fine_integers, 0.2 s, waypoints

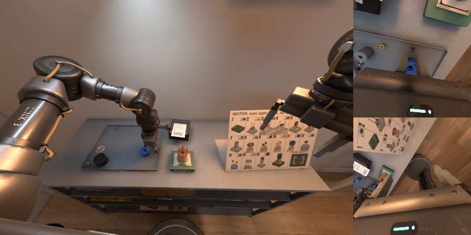R 360 -267 340, 0 0 -100, -63 -77 0, 110. L 474 166 56, -1 0 -100, -100 -7 1, 22. Base. Camera 133 10 589, 73 8 -67, 11 -99 0
35954,-26664,33968,-29570,10593,-4,11000,47390,16568,5590,22943,-21373,-56,2152,0,0,0

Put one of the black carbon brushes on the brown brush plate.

35928,-26713,33888,-29570,10593,-2,11000,47381,16654,5156,22956,-21381,-41,2152,0,0,0
